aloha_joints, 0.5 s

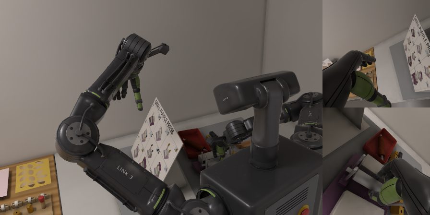R joints 90 63 -106 127 -138 73 -91, 447 -257 69, 0 1 -100, 97 -25 0, 11, tips 15 29 124, 16 65 125, 7 45 63, -10 42 56, -22 42 51. L joints 134 32 -86 91 96 -97 59, 456 117 469, 0 0 -100, -100 0 0, 96, tips 15 12 123, 21 -106 124, 4 -106 125, -13 -107 122, -28 -104 102. Torso joints 440. Base. Camera -400 550 912, 75 -48 -45, -57 -82 -8
[2.341, 0.564, -1.507, 1.582, 1.679, -1.700, 1.028, 1.00, 0.015, 0.012, 0.123, 0.021, -0.106, 0.124, 0.004, -0.106, 0.125, -0.013, -0.107, 0.122, -0.028, -0.104, 0.102, 1.574, 1.106, -1.851, 2.214, -2.405, 1.273, -1.585, 0.12, 0.015, 0.029, 0.124, 0.016, 0.065, 0.125, 0.007, 0.045, 0.063, -0.010, 0.042, 0.056, -0.022, 0.042, 0.051, 0.440, 0.000, 0.000, 0.000]

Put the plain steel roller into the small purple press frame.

[2.342, 0.565, -1.507, 1.583, 1.679, -1.700, 1.029, 1.00, 0.015, 0.012, 0.123, 0.021, -0.106, 0.124, 0.004, -0.106, 0.125, -0.013, -0.107, 0.122, -0.028, -0.104, 0.102, 1.571, 1.086, -1.857, 2.210, -2.410, 1.303, -1.587, 0.00, 0.017, 0.049, 0.117, 0.019, 0.043, 0.118, 0.007, 0.045, 0.063, -0.011, 0.042, 0.056, -0.021, 0.041, 0.051, 0.440, 0.000, 0.000, 0.000]
